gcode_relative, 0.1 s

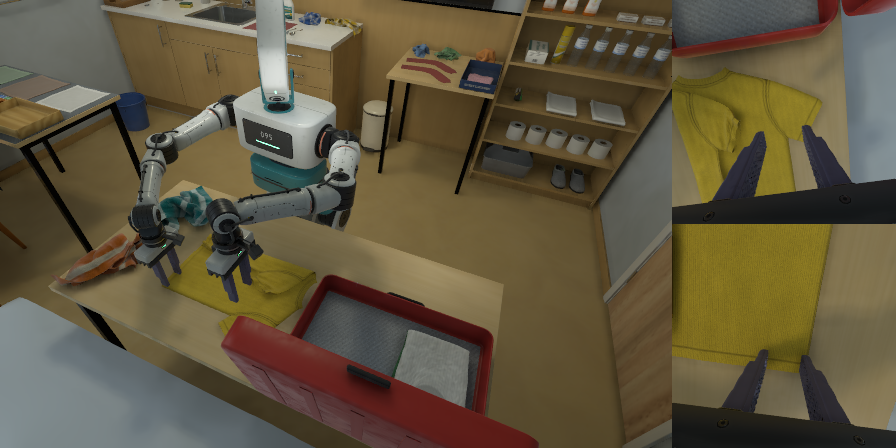R 591 -77 24, 1 -1 -100, 99 11 0, 44. L 587 237 173, 0 0 -100, 99 12 0, 50. Base. Camera 977 731 968, -64 -35 -69, -50 86 3

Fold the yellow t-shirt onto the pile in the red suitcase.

T2 G91 G1 X1.1 Y-0.2 Z-2.4
